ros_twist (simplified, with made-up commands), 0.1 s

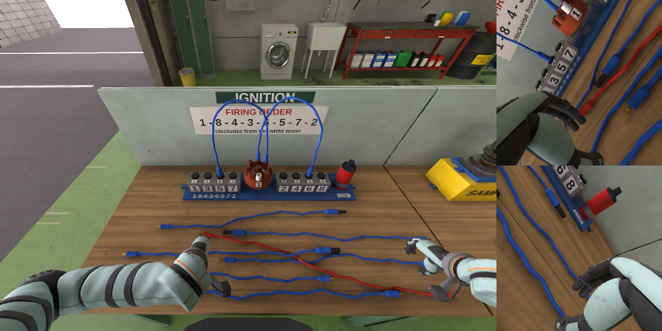R 310 -473 61, 0 -19 -98, 100 -1 0, 38, tips 13 14 104, 18 64 106, 4 64 105. L 320 124 64, 1 20 -98, -100 1 -1, 40, tips 13 -13 104, 18 -66 105, 3 -66 105. Base. Head 0 38. Camera 134 -11 611, 71 1 -70, 0 -100 -1

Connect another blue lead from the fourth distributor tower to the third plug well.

right_twist: {linear: {x: 0.000, y: 0.006, z: 0.003}, angular: {x: 0.00, y: 0.00, z: 0.00}}
right_gripper: {position: 0.038}
right_thumb: {thumb_x: 0.000, thumb_y: 0.000, thumb_z: 0.000}
right_index: {index_x: 0.000, index_y: 0.000, index_z: 0.000}
right_middle: {middle_x: 0.000, middle_y: 0.000, middle_z: 0.000}
left_twist: {linear: {x: 0.000, y: 0.006, z: -0.001}, angular: {x: 0.00, y: 0.00, z: 0.00}}
left_gripper: {position: 0.041}
left_thumb: {thumb_x: 0.000, thumb_y: 0.000, thumb_z: 0.000}
left_index: {index_x: 0.000, index_y: 0.000, index_z: 0.000}
left_middle: {middle_x: 0.000, middle_y: 0.000, middle_z: 0.000}
cmd_vel: {linear: {x: -0.029, y: 0.248}, angular: {z: 0.01}}
head: {pan: 0.00, tilt: 0.00}
